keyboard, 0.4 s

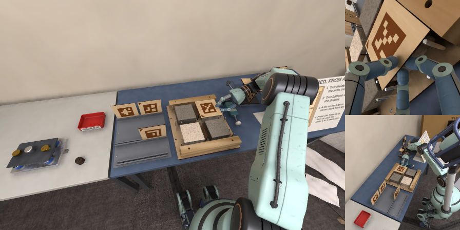R 276 566 495, -80 57 -21, 55 82 14, 11, tips 0 -15 146, 11 7 146, -10 7 146. Base. Head -12 53. Camera 627, 0 79 61, 100 0 0

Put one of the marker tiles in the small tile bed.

> d11 r16 w1 z8
